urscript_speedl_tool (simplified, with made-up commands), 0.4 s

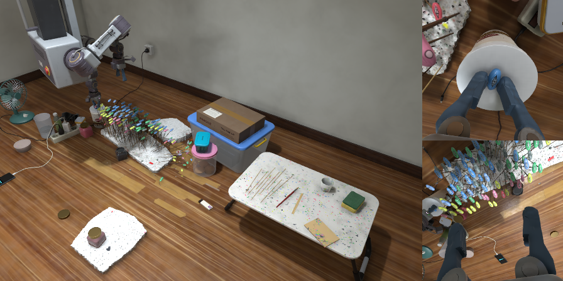R -519 813 1710, 0 100 0, 64 0 -77, 72. L -788 1145 1912, 0 100 0, -89 0 46, 13. Base. Camera 1306, 1 60 80, 100 -2 0

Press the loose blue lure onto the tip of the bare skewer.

right: speedl(in_tool([0.000, 0.000, 0.000, 0.00, 0.00, 0.00]), a=5)
right: rq_move(0)
left: speedl(in_tool([0.000, -0.001, -0.040, 0.01, -0.02, 0.09]), a=5)
left: rq_move(219)
set_base([0.000, 0.000, 0.000])
